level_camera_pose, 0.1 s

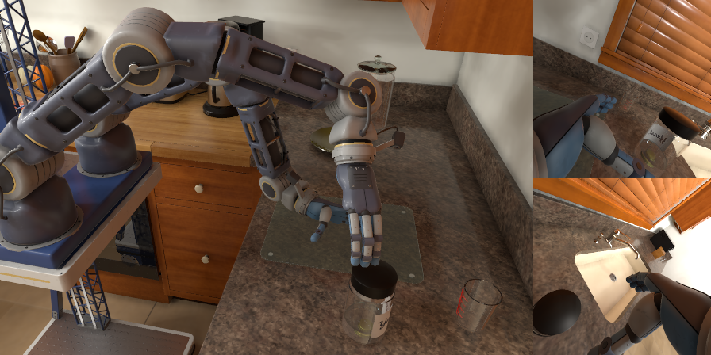R 155 415 501, 0 100 0, 5 0 -100, 81, tips 12 -23 96, 18 101 97, 4 101 98, -11 102 95. L 175 556 660, 17 26 -95, -98 0 -18, 81, tips 13 26 93, 18 -105 94, 3 -105 95, -11 -106 92. Camera 674, 1 52 85, 100 -2 0
R539604375500600500505500400081t500500500i500500500m500500500r500500500 L544639415517526405402500482081t500500500i500500500m500500500r500500500

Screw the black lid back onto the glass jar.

done
